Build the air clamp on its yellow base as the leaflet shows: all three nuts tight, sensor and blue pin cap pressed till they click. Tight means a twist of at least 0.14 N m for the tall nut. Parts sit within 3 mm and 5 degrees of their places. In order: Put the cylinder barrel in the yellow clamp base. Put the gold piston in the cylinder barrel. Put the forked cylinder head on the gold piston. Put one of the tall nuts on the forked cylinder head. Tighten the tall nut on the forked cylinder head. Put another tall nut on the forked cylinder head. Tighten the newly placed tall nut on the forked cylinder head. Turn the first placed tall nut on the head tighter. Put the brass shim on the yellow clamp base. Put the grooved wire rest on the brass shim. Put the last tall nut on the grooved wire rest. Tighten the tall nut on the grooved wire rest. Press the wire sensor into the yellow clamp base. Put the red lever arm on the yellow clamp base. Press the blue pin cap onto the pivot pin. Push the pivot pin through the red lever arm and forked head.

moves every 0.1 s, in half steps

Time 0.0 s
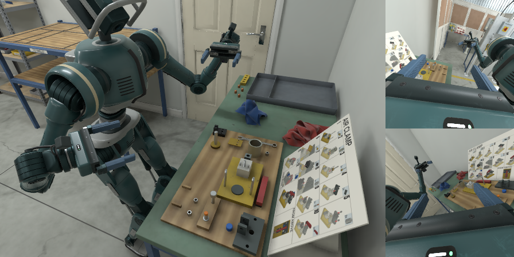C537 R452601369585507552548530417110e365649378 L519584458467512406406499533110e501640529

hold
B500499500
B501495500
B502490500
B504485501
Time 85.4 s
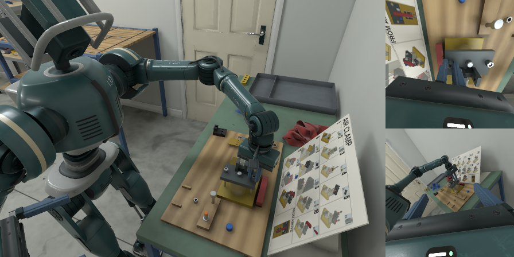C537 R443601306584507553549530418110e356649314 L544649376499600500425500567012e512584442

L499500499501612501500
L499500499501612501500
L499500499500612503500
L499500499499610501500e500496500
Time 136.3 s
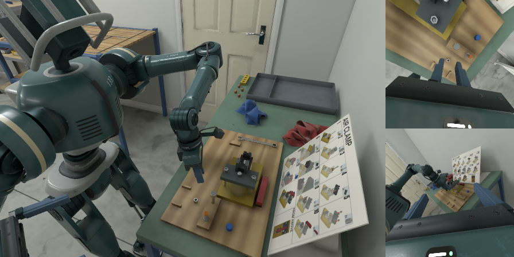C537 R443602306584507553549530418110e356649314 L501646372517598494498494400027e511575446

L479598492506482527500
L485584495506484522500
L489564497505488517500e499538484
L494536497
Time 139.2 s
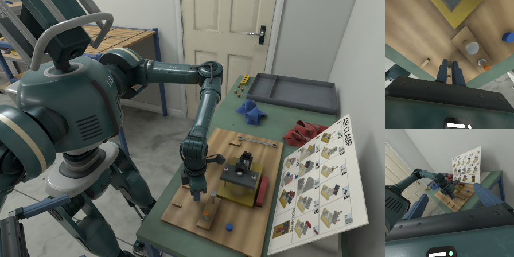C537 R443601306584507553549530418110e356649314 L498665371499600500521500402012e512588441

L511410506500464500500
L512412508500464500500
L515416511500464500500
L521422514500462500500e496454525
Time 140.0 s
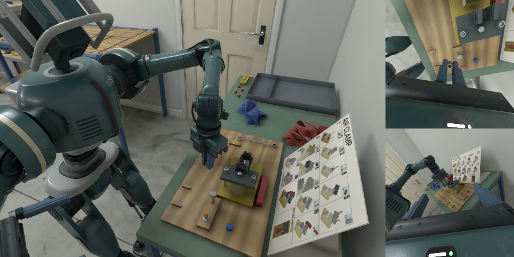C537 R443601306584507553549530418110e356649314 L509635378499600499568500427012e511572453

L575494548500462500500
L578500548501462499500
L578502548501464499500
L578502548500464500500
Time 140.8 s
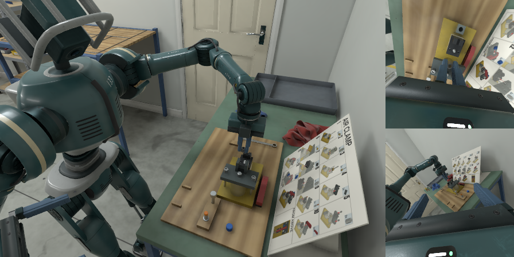C537 R443601306584507553549530418110e356649314 L539639397499600499596501472012e510576466

L518556511499478499500
L508540506500488500500
L503522503500496500500
L500510500
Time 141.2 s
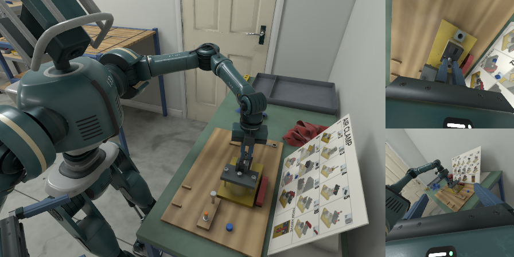C537 R443601306584507553549530418110e356649314 L542648399499600499599501483012e511581466

hold
hold
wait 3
L500506500
L499514499
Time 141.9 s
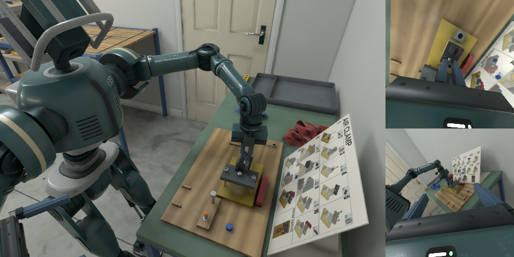C537 R443601306584507553549530418110e356649314 L542649399499600499599501483012e511581466

L499518499
L501514499
L500512500
L500512500
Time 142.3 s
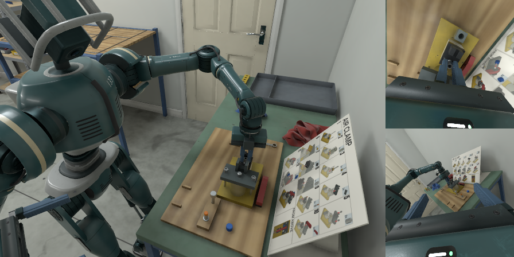C537 R443601306584507553549530418110e356649314 L542652399499600499599501483012e511582465

Le500496497
hold
hold
hold
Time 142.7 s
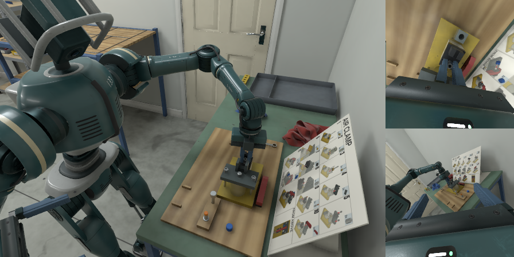C537 R443601306584507553549530418110e356649314 L542653399499600499599501483012e511582465

L500502500500544500500
L500502500500586500500
L500502500500606500500
L499502499500608500500
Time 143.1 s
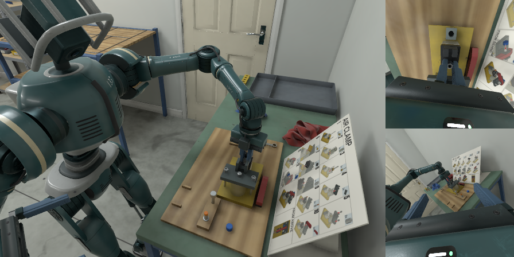C537 R443601306584507553549530418110e356649313 L542653399499600499579500438012e511583465

L499502499500608500500
L499502499500608500500
L499502499500608500500e500500500
L499502499500608500500
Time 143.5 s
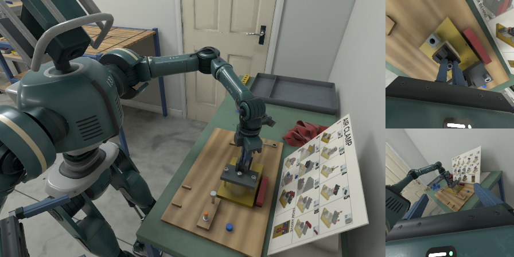C537 R443601306584507553549530418110e356649314 L542653399499600499512499401012e511584466

L499502499500608500500
L499502499500608500500
L499502499500606500500
L499500499500606500500
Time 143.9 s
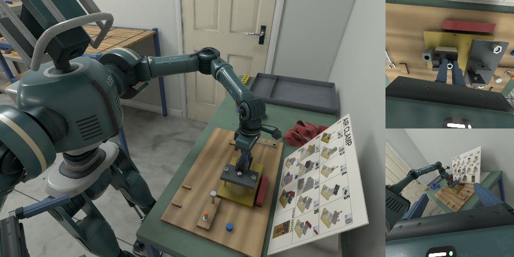C537 R443601306584507553549530418110e356649314 L542653399500600499439499420012e511584466

L499500499500608500500
L499500499500608500500e500500500
L499500499500608500500
L499500499500608500500
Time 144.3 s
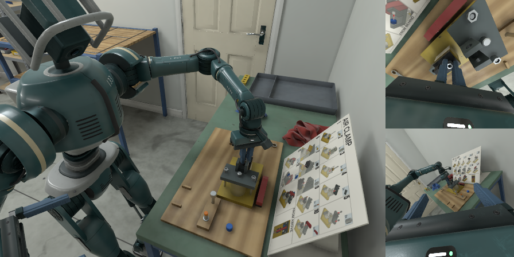C537 R443601306584507553549530418110e356649314 L542653399500600499401499486012e511585466

L499500499500608500500
L499500499500608500500
L499500499500608500500e500500500
L499500499500608500500
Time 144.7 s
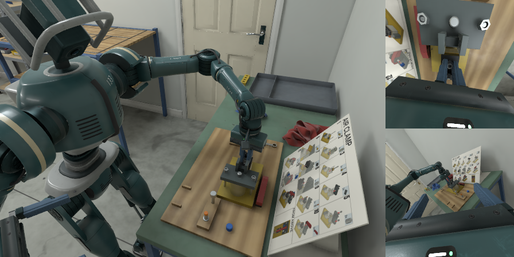C537 R443601306584507553549530418110e356649314 L542653399500600500420500560012e511586466

L499500499500608500500
L499500499500608500500
L499500499500608500500
L499500499500606500500
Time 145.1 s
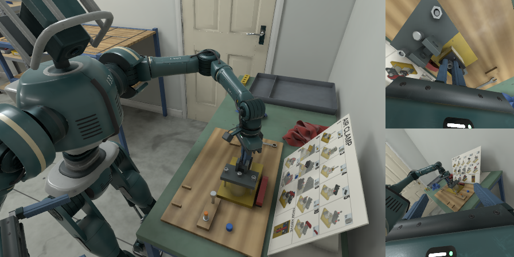C537 R443601306584507553549530418110e356649314 L542653399500600500485500599012e511586466

L499500499500606500500e500498497
L499500499500608500500
L500500500500608500500
L500500500500602500500
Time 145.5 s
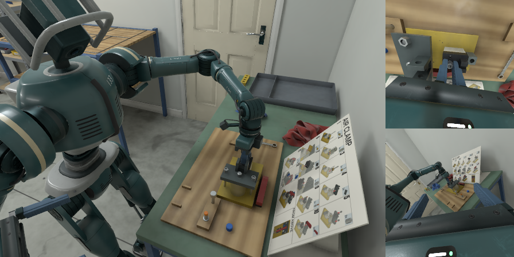C537 R443601306584507553549530418110e356649314 L542653399500600499559501581012e511586466

L499500499500564500500
L499500499500524500500
L499500499500504500500
hold
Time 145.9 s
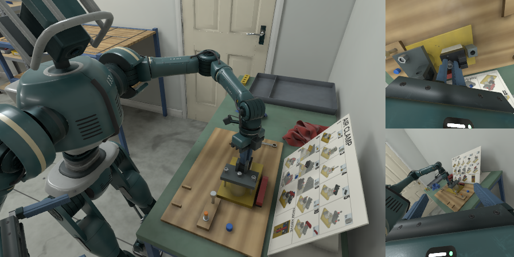C537 R443601306584507553549530418110e356649314 L542653399500600499579501561012e511587466

L499500499500500500510
L499500499500500500505
hold
L501500501
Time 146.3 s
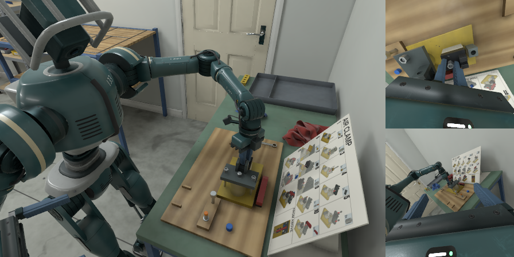C537 R443601306584507553549530418110e356649314 L541653399500600499580501561017e511587466

L501500501500492500500
L501500501500454500500
L500500500500414500500
L500500500500392500500e499492499
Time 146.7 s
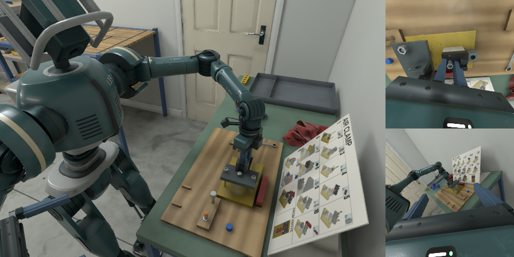C537 R443601306584507553549530418110e356649314 L542653399500600499557501582017e511587466

L500500500500390500500
L501498499500390500500
L500500500500388500500
L500500500500388500500
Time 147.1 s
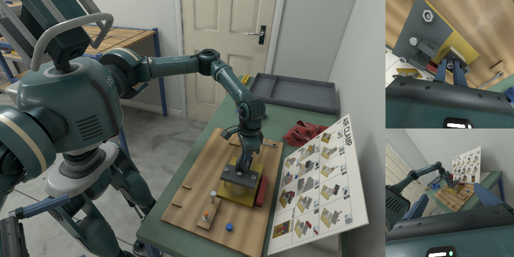C537 R443601306584507553549530418110e356649314 L542653399500600500480500598017e511586466

L500500500499388501500
L500500500499388501500e500496500
L500502500500388500500
L500500500500390500500
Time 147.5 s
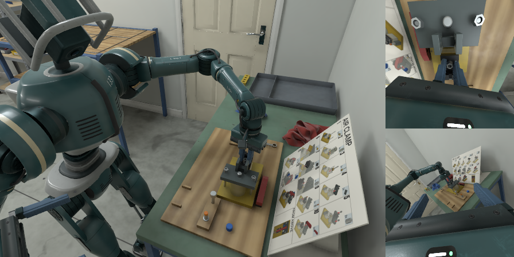C537 R443601306584507553549530418110e356649314 L542653399499600499415500553017e511585466

L500500500500390500500
L500500500500388500500e499490501
L500500500500388500500
L501498499500390500500
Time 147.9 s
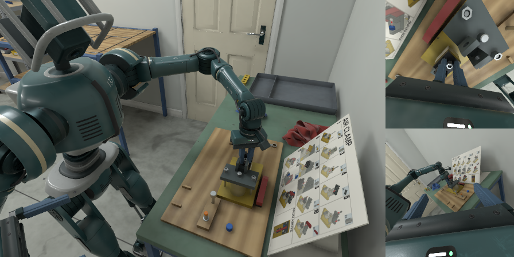C537 R443602306584507553549530418110e356649313 L542653399499600499403499476017e511584466

L500500500500390500500
L500500500500388500500
L500500500500388500500
L500500500500390500500
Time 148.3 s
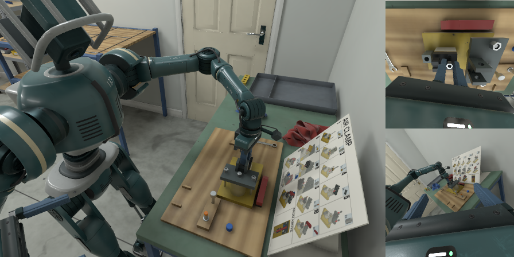C537 R443601306584507553549530418110e356649313 L542653399499600499450499413017e511584466

L500500500500390500500
L500500500500388500500e500490497
L500500500500388500500
L500500500500390500500
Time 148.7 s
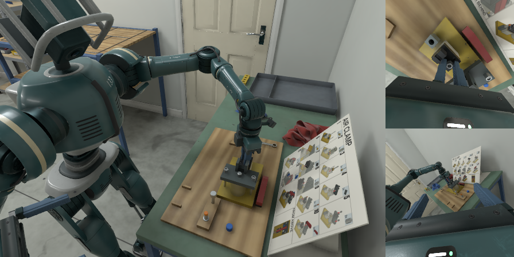C537 R443601306584507553549530418110e356649313 L542653399500600499528499404017e511583465

L499500499500390500500
L500500500500388500500
L500500500500396500500
L500500500500434500500
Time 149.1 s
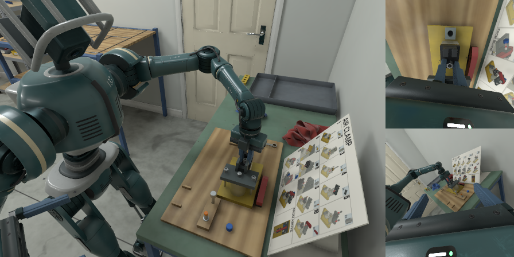C537 R443601306584507553549530418110e356649314 L542653399500600499587500452017e511583465

L500500500500474500500
hold
L500500500500500500483
hold
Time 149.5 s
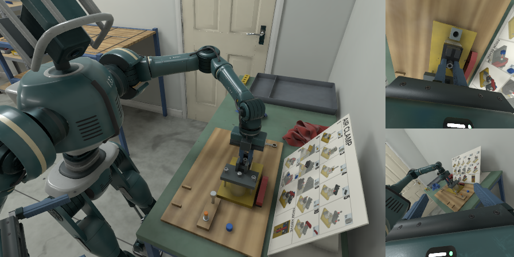C537 R443601306584507553549530418110e356649314 L542653399500600499593500462017e511583465

hold
hold
L500500500500508500500
L500500500500544500500
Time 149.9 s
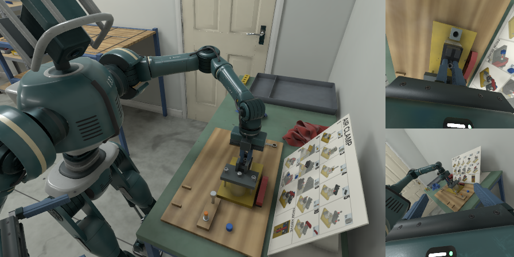C537 R443601306584507553549530418110e356649313 L542653399500600499592500460012e511583465

L500500500500586500500
L500500500500606500500e500498500
L500500500500610500500
L500500500500612500500
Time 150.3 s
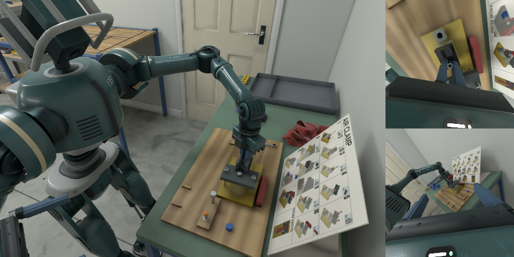C537 R443601306584507553549530418110e356649314 L542653399500600499546499411012e511583466

L500500500500612500500
L501500499500612500500
L501500499500610500500
L501500499500610500500
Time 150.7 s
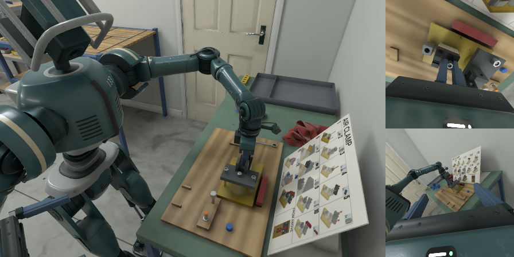C537 R443601306584507553549530418110e356649314 L542653399499600499467499406012e511584466

L501500499500612500500e500500500
L501500499500612500500
L501500499500612500500
L500500497500610500500
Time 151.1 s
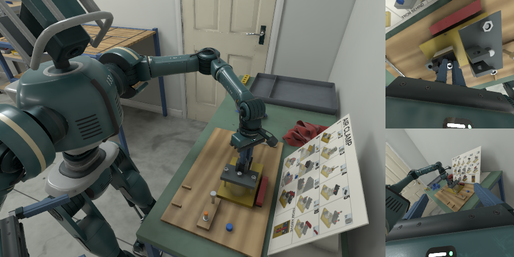C537 R443601306584507553549530418110e356649314 L542653399499600500409499459012e511585466

L500500497500610500500
L500500497500612500500
L500500497500612500500e499496501
L500500497500612500500
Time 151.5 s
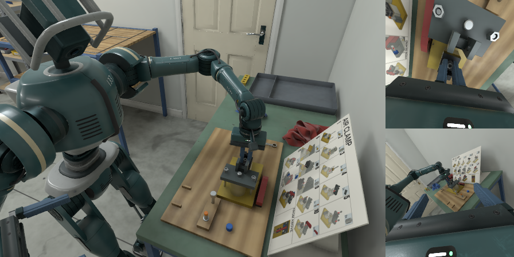C537 R443602306584507553549530418110e356649314 L542653399500600500407500537012e511585466

L500500497500612500500
L499500499499612501500
L499500499499610501500
L499500499500610500500
